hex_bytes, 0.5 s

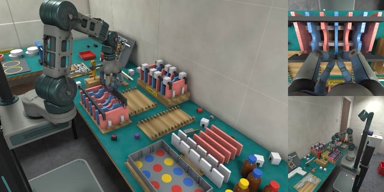R -164 556 987, 0 100 0, 20 0 98, 14, tips 0 -17 156, 18 0 156, 0 16 157, -17 0 156. Base. Camera 699, 0 53 85, 100 -1 0

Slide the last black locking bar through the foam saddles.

8047E494E7E77F3839FF3800800800800800800800800800800800800800800800
